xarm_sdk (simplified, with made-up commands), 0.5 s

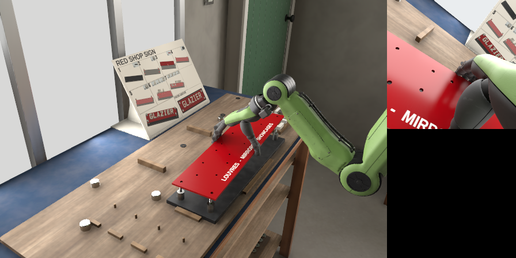R 502 -154 87, 0 -1 -100, 100 2 0, 96, tips 16 -23 118, 22 114 120, 4 112 122, -12 114 118. Base. Camera 138 633 579, 48 -75 -45, -84 -55 1
arm.set_servo_cartesian([502.3, -153.7, 86.6, -179.9, 0.5, 91.0])
arm.set_gripper_position(850)
arm.move_thumb(15.6, -22.6, 117.6)
arm.move_index(21.5, 114.2, 119.8)
arm.move_middle(4.3, 111.9, 122.4)
arm.move_ring(-11.9, 114.2, 117.8)
base.move(0.0, 0.0, 0.0)

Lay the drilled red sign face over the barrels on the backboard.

arm.set_servo_cartesian([502.4, -153.8, 84.5, -179.9, 0.5, 90.5])
arm.move_thumb(15.7, 3.4, 124.6)
arm.move_index(20.1, 96.3, 125.3)
arm.move_middle(3.8, 103.9, 123.6)
arm.move_ring(-12.6, 112.3, 118.2)
